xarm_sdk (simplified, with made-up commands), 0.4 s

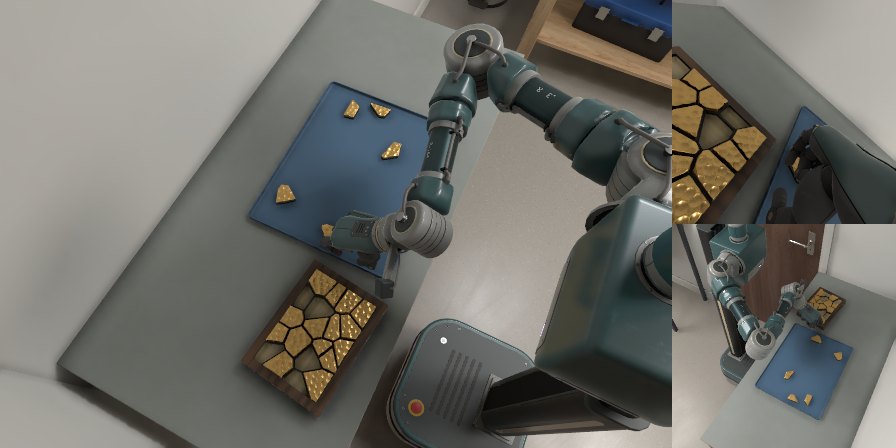R 418 9 910, 0 0 -100, 100 5 0, 17, tips 17 24 106, 17 69 108, 6 44 74, -10 41 65, -22 39 58. Base. Camera 299 309 1759, 19 -38 -91, -89 -45 0
arm.set_servo_cartesian([417.6, 9.1, 909.9, 179.9, -0.2, 93.0])
arm.set_gripper_position(154)
arm.move_thumb(17.1, 24.1, 106.5)
arm.move_index(17.0, 69.3, 107.9)
arm.move_middle(6.3, 43.8, 73.7)
arm.move_ring(-9.8, 40.7, 65.5)
arm.move_little(-21.7, 39.1, 58.1)
base.move(0.0, 0.0, 0.0)

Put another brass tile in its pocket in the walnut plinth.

arm.set_servo_cartesian([447.9, -108.8, 909.4, 179.9, 0.3, 68.2])
arm.move_thumb(17.3, 23.9, 106.8)
arm.move_middle(6.3, 43.9, 73.2)
arm.move_ring(-9.8, 40.8, 66.5)
arm.move_little(-21.6, 39.1, 59.3)
base.move(0.0, 0.1, 0.0)
